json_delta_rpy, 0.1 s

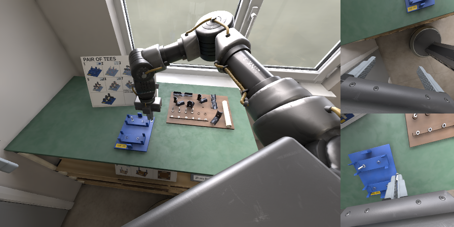R 527 -119 127, -1 0 -100, -53 -85 0, 4. L 421 291 334, 0 0 -100, -87 -50 0, 110. Base. Camera 120 -32 651, 57 -27 -77, -43 -90 0

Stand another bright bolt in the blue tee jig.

{"right": {"position": {"x": 1.2, "y": 26.3, "z": -0.5}, "grip": 0.00}}
